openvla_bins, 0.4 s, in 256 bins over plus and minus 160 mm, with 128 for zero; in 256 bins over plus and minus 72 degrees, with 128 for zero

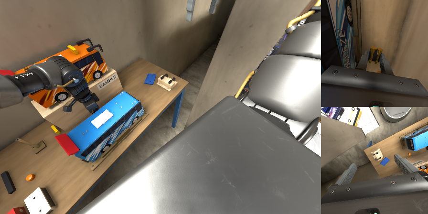R 145 -334 417, 0 56 83, -80 50 -34, 110. L -350 25 647, 0 56 83, -68 -61 41, 31. Base. Camera 630, 0 -56 -83

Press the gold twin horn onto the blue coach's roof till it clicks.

128 128 128 128 128 128 255 130 98 71 128 161 177 0 128 128 128
